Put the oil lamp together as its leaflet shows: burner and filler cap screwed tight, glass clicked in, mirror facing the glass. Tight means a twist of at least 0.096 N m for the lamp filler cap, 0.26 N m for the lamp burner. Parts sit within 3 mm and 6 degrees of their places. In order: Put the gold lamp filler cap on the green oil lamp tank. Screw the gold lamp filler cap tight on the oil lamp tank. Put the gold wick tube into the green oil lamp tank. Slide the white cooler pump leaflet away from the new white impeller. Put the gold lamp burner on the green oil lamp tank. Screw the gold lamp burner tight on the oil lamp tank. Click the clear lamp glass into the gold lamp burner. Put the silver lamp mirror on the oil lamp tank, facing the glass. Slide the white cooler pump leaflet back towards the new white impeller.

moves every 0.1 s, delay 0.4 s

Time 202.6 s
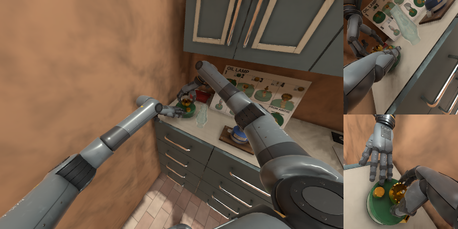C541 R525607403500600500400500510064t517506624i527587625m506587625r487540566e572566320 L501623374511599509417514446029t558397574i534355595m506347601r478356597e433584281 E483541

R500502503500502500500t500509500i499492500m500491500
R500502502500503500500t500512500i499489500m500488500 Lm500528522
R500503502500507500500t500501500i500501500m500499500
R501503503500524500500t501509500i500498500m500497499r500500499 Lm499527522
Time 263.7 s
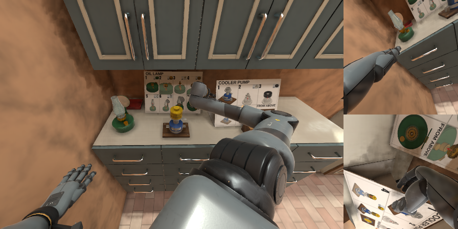C541 R576609403593537498483548586042t517514623i526573625m506574624r487540564e590570315 L426618275494599513530514406029t558397574i534355595m506347602r478356597e424609163 E448541

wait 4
R499500499
R498500499
R495502498500501503500
R490503497499503506500
R483506494499506510500
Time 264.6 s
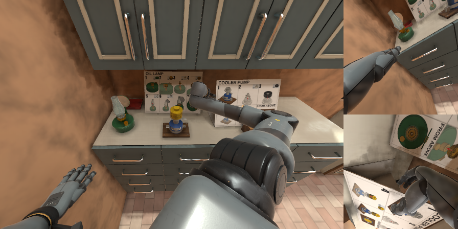C541 R576609403593537498483548586057t517510623i527583625m506584625r487540566e590570315 L426618275494599513530514406029t558397574i534355595m506347602r478356597e424609163 E448541

R478508491499506513500
R475506484498500512500
R474502477497493509500
R477499470497489507500
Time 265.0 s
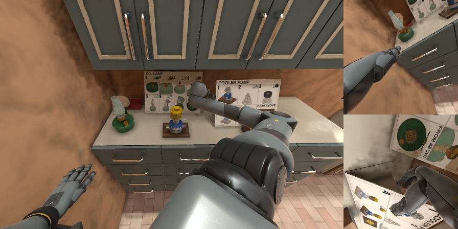C541 R573609402591541496482548586057t517510623i527583625m506584625r487540566e589571315 L426618275494599513530514406029t558397574i534355595m506347602r478356597e424609163 E448541

R481496466497489505500
R491495468495497502500
R501494470494506498500e505498494
R509493469496510496500
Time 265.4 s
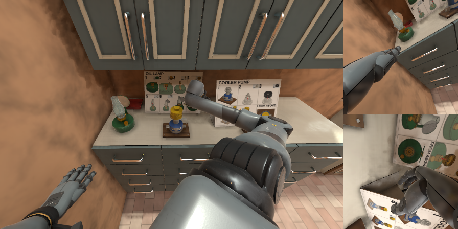C541 R563612396583555495474547584057t517510623i527583625m506584625r487540566e589576313 L426618275495599513530514406029t558397574i534355595m506347602r478356597e424609163 E448541

R514491468499510495500
R513491468501508496500
R510492471502505498500
R507495477502503498500
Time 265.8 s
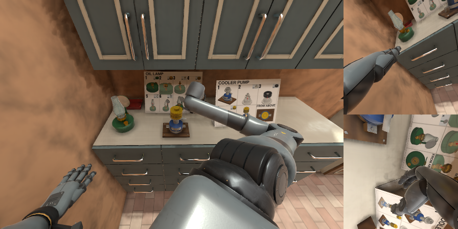C541 R558610382581558496468551580057t517510623i527583625m506584625r487540566e593578307 L426618275494599513530514406029t558397574i534355595m506347602r478356597e424609163 E448541

R505496483502502498500
R502498492
hold
hold
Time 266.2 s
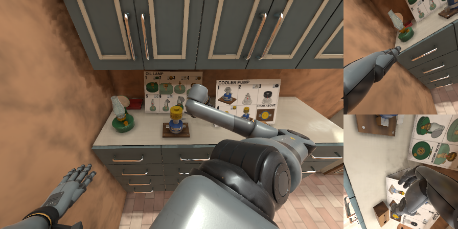C541 R563607369583554488479551583057t517510623i527583625m506584625r487540566e596578299 L426618275494599513530514406029t558397574i534355595m506347602r478356597e424609163 E448541

hold
R500500499
hold
hold
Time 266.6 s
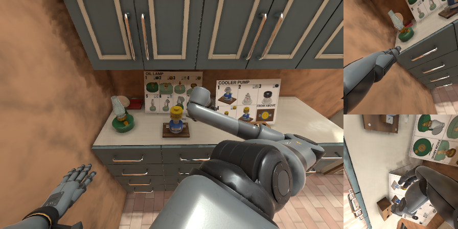C541 R565606364584553487481550585057t517510623i527583625m506584625r487540566e598578296 L426618275494599513530514406029t558397574i534355595m506347602r478356597e424609163 E448541

hold
hold
hold
hold
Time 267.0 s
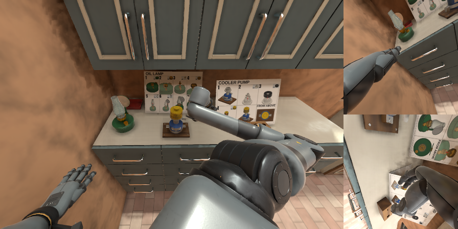C541 R565606364584553487481550585057t517510623i527583625m506584625r487540566e598578296 L426618275494599513530514406029t558397574i534355595m506347602r478356597e424609163 E448541

hold
hold
hold
hold
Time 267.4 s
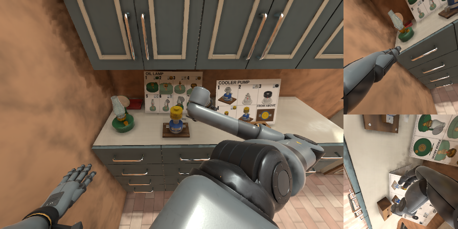C541 R565606364584553487481550585057t517510623i527583625m506584625r487540566e598578296 L426618275494599513530514406029t558397574i534355595m506347602r478356597e424609163 E448541

hold
hold
hold
hold
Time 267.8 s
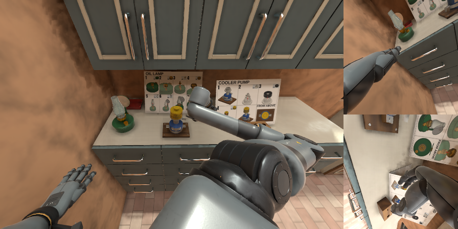C541 R565606364584553487481550585057t517510623i527583625m506584625r487540566e598578296 L426618275494599513530514406029t558397574i534355595m506347602r478356597e424609163 E448541

done
